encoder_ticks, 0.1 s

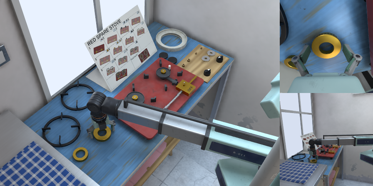R joints -63 91 159 159 0 -91 48, 407 690 12, 0 0 -100, 25 -97 0, 95. Torso joints 536. Base. Camera -433 630 1241, 65 -9 -75, -14 -99 0
1335,3083,159,159,2048,1012,2597,95,536,0,0,2048

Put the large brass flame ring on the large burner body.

1335,3083,159,159,2048,1012,2597,55,536,0,0,2048
